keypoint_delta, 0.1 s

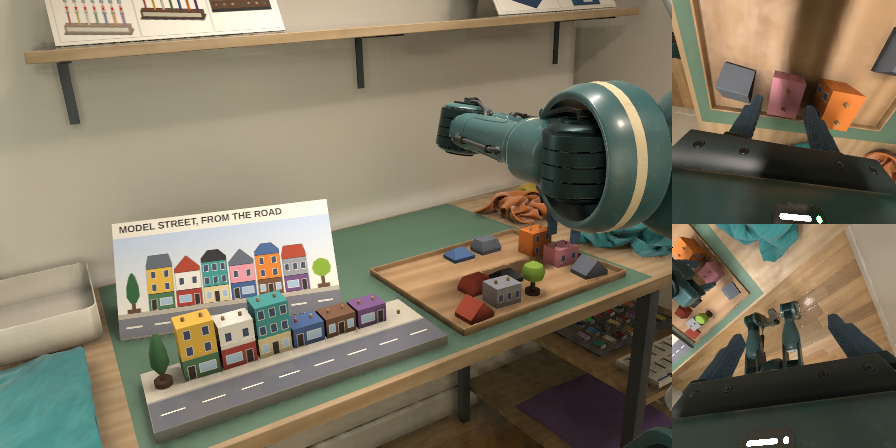R 722 192 1034, -12 99 -1, 99 12 4, 110. L 458 440 1118, -1 100 0, -39 0 92, 55. Base. Camera 1290, -2 32 95, 100 7 0

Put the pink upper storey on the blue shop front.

R500500500 L498512501499500499500500499 B500500500
